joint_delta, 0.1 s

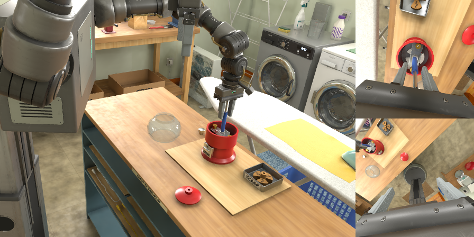R joints 161 9 -123 113 -40 56 -161, 379 -77 579, 0 0 -100, 0 -100 0, 110. L joints 98 23 -125 76 -61 15 83, 609 269 200, 0 0 -100, -87 -50 0, 36. Torso joints 868. Base. Camera 283 -896 828, 11 87 -49, 99 -7 8

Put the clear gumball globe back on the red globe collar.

L503502501504498500501500 B500500500
